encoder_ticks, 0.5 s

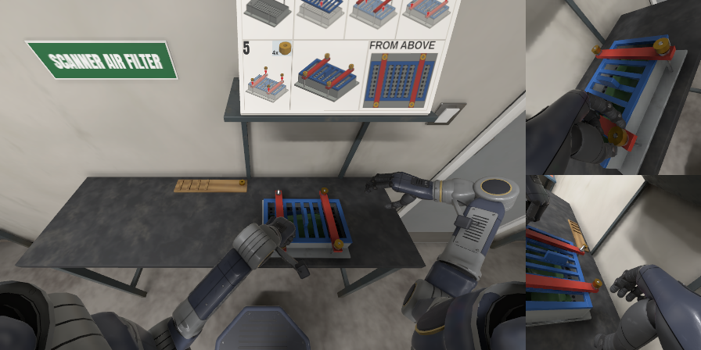R joints 62 38 -21 77 76 -106 -73, 453 -378 181, 21 31 -93, 53 76 38, 65, tips 15 7 124, 21 86 126, 4 87 125, -12 87 122, -28 89 109. L joints -36 5 -14 114 -8 -83 13, 336 -63 101, 0 0 -100, -82 58 0, 3, tips 1 -34 124, 29 -60 126, 7 -45 70, -10 -41 62, -21 -41 56. Torso joints 686. Base. Head 0 49. Camera 111 -2 685, 66 0 -75, 0 -100 0
2758,2478,1814,2926,2915,840,1221,65,15,7,124,21,86,126,4,87,125,-12,87,122,-28,89,109,1643,2100,1890,3349,1960,1109,2196,3,1,-34,124,29,-60,126,7,-45,70,-10,-41,62,-21,-41,56,686,0,0,2048,2049,2602

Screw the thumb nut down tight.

2758,2478,1814,2927,2915,840,1221,64,15,6,124,21,86,126,4,87,125,-13,87,122,-28,89,109,1643,2100,1890,3348,1960,1109,2195,17,13,-24,124,17,-69,125,7,-45,70,-10,-41,62,-21,-41,56,686,0,0,2048,2048,2602
